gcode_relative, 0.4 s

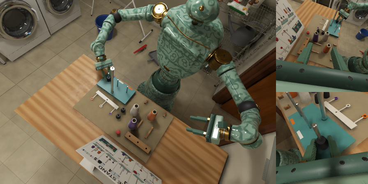R 553 -198 49, 22 79 -57, 97 -26 1, 30. L 532 355 338, 28 -77 -57, -94 -34 0, 50. Base. Camera 919 269 994, -42 -24 -88, -71 69 15

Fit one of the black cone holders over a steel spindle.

T1 G91 G1 X0.5 Y-0.6 Z-1.9 A0.1 B0.0 C-0.4 S45.9
